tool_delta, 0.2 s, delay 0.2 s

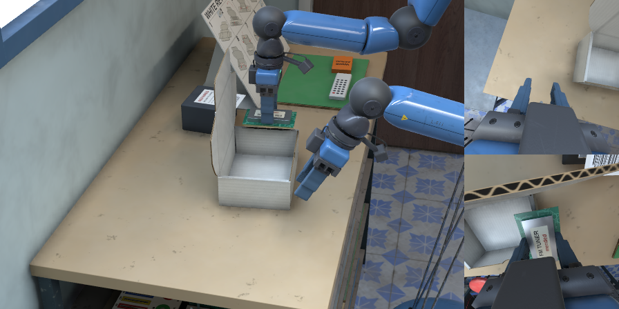R 69 858 1609, 0 100 1, 17 -1 98, 52. L 122 824 1245, -50 87 6, 13 0 99, 40. Base. Camera 976, -1 52 86, 100 2 0

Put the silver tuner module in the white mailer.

R507436500501500498494 L500500500 B500500500
